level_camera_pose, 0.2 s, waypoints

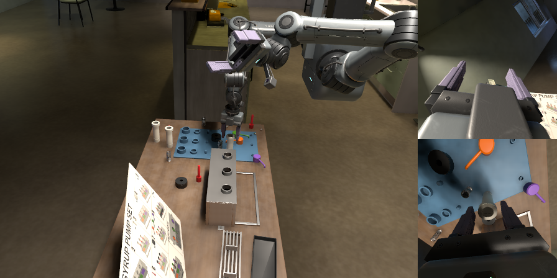R 128 851 1400, 0 100 0, 95 0 -32, 58. L 46 258 798, -68 -22 -70, -54 80 28, 94. Base. Camera 1748, 2 53 85, 100 -3 0
R532713600500600500595500468058 L511564449432478430446580528094 B500500500

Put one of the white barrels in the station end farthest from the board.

R532713600499600499595500468033 L511564449431479430447580528094
